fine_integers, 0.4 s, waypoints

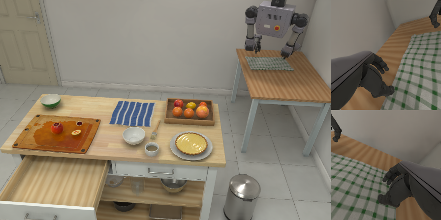R 502 -122 75, -3 23 -97, 95 31 5, 37, tips 15 21 124, 23 73 125, 5 73 125, -11 40 66, -27 38 59. L 481 173 79, 1 -15 -99, -98 20 -4, 44, tips 15 -17 125, 23 -76 125, 5 -77 125, -11 -40 66, -27 -38 60. Base. Camera -2738 -407 1452, 71 39 -58, 49 -87 2
50158,-12158,7531,-17353,-24108,-2580,3716,1525,2068,12412,2283,7307,12521,500,7261,12529,-1127,3974,6625,-2704,3757,5943,48093,17271,7852,19282,-23633,1892,4444,1472,-1714,12457,2315,-7642,12517,500,-7675,12504,-1130,-3994,6575,-2705,-3765,5954,0,0,0

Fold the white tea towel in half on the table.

59163,-11223,6474,-16456,-26181,-781,3333,1494,2217,12454,2278,7051,12485,500,6974,12478,-1163,3986,6571,-2733,3751,5951,48150,17330,7890,19282,-23634,1897,4452,1484,-1799,12459,2341,-7658,12520,500,-7647,12532,-1151,-3992,6585,-2732,-3744,5922,8,6,0
